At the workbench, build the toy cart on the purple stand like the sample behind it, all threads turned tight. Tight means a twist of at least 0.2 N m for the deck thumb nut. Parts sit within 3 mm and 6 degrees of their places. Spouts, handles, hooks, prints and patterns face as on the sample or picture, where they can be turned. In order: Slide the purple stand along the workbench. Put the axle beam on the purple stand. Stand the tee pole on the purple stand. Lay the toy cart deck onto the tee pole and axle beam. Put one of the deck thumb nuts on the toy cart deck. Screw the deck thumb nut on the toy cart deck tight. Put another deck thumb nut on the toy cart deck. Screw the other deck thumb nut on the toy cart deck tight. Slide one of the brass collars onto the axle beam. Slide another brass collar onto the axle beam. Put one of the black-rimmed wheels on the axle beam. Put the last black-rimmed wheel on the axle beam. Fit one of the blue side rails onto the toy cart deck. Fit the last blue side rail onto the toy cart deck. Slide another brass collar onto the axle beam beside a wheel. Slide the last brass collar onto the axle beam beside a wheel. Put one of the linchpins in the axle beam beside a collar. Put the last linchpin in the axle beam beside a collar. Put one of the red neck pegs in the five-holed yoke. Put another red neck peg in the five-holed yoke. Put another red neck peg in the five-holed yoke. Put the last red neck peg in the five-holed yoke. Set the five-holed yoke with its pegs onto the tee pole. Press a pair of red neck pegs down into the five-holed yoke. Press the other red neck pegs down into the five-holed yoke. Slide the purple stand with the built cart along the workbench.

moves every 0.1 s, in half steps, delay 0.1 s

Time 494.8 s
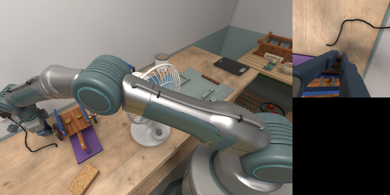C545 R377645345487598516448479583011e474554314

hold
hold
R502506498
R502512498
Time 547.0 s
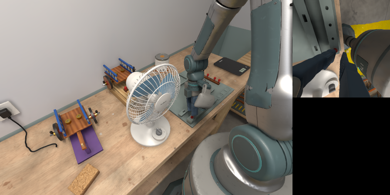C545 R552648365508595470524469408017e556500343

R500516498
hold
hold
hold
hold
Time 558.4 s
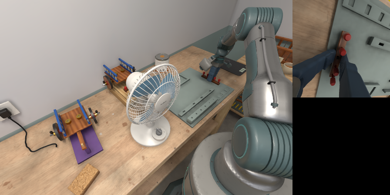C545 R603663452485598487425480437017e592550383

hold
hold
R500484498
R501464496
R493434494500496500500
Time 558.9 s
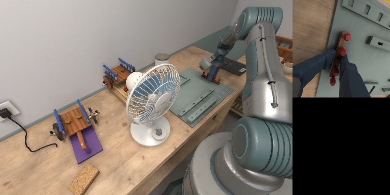C545 R602661452485598487425480437017e592549383

R480414487500486500500
R454402477500468500500
R428402465500452500500
R409410459498444500500
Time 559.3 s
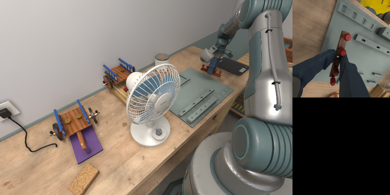C545 R596644449487598486436481426017e588538378

R400420454498442500500
R390436450498448502500
R385448447498456502500
R381458446498462502500
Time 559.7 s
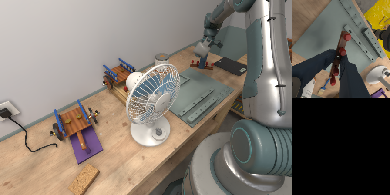C545 R575629440494598482468481407017e575522369

R379462446500466502500
R377466447500468502500
R377468447500470500500
R377472447498472500500
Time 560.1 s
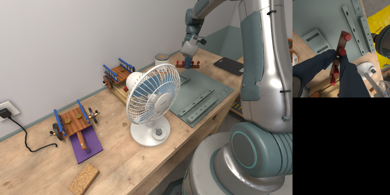C545 R550621429499598481492481402017e562513360

R375472445498474502500
R375474445500476502500
R375476445500476502500
R375478447500478502500
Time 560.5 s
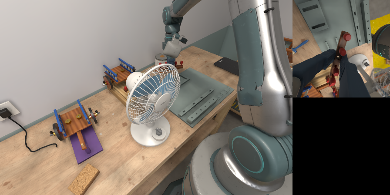C545 R528616420502598481508480402017e550508352

R375480447500478502500
R378480443500478502500
R378482439500478502500
R381484436500480502500
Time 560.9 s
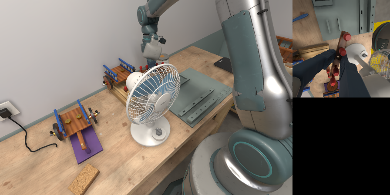C545 R499611407506598481525480405017e539506346

R382488432498482500500
R385490429498482500500
R386492423500482502500
R390492417500484502500
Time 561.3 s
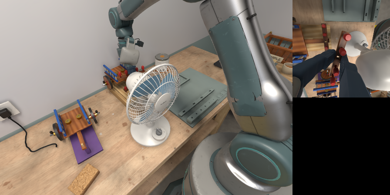C545 R475608393509598482538480410017e527507340

R395496412500486502500
R400502409500486502500
R408506401500488502500
R413510394500490502500
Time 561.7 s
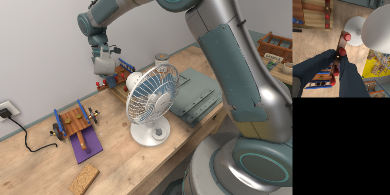C545 R456607378510598483547480414017e517509333

R421516390500494502500
R430522383498496502500
R439526379
R444528378
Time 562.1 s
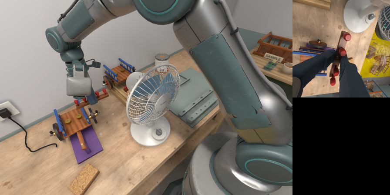C545 R439610355511598484551480416017e509511324

R446532379500500502500
R447540381
R450552388
R462570413
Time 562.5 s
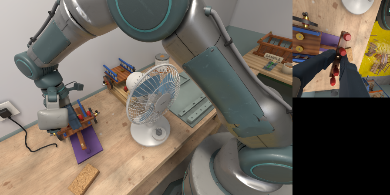C545 R426618327511598484552480417017e501513314

R475584441
R490582471
R498568491500498502500
R504548501
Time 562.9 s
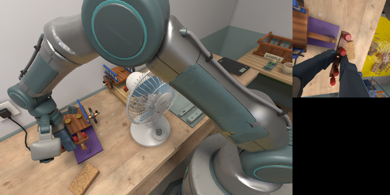C545 R421632316511598483552480417017e493520309

R504532501
R504516501
hold
hold
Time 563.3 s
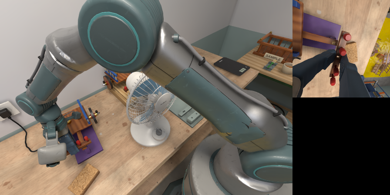C545 R421639316511598483553480417017e490523309

hold
hold
hold
R503498503
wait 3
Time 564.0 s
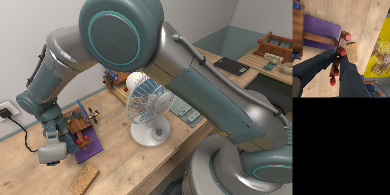C545 R421639317511598483553480417017e491523310

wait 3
R508502512
R513502524
R519502533502500500500
R519502533
R515510522
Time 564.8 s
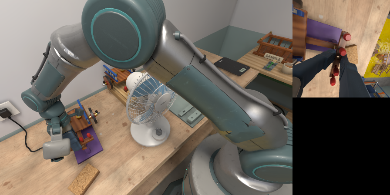C545 R423639321511598484553480417017e492522312

R509516512
R505512503
R504504501
hold
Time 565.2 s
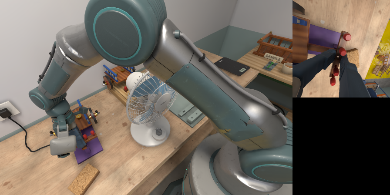C545 R425641324511598484552481417017e492523313

R502500500
hold
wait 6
R502504498
R502508498
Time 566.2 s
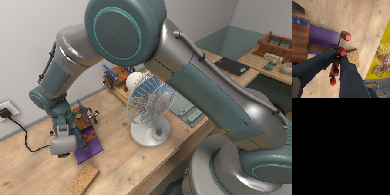C545 R425641324511598484553481417017e492523313

R502510498
R502510500
R502512500
R502514500
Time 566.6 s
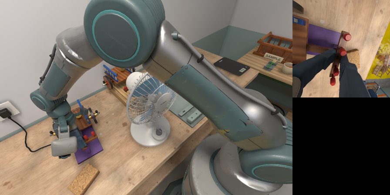C545 R425643324511598484553481417017e491523313

R504516499
R504514499
R502510498
R502504500
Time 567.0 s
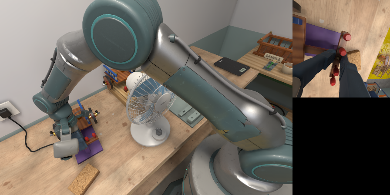C545 R425646324511598484553481417017e490525314

hold
hold
hold
R504502501
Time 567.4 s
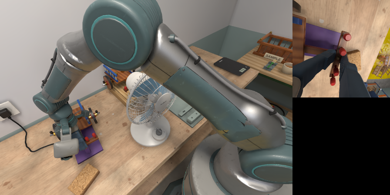C545 R425646324511598484553481417017e490525314

R506500501
hold
hold
hold
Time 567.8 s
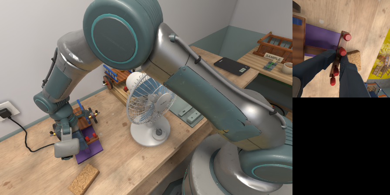C545 R426646324511598484553481417017e490525314

hold
hold
hold
R502500500500500500510
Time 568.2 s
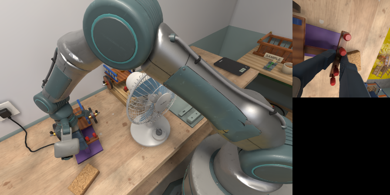C545 R426646324511598484553481417017e490525314

R502500500500500500506
hold
hold
R504498499
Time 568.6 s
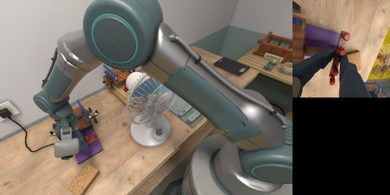C545 R426646324511598484553481417023e490525314

R505490497
R505474497
R502456498
R502444500500504500500
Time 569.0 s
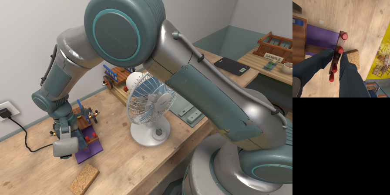C545 R426644324511598484553481417023e491523313

R500444500502512500500
R498456500502532500500
R492474498503556503500
R490488498505576503500
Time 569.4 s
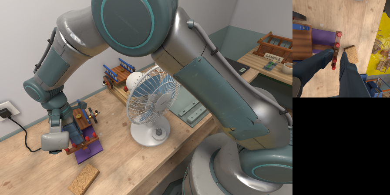C545 R425632324508598484539482410023e496518312

R490492498506582501500
R488492497506584499500
R490492500506584499500
R490494498506584499500
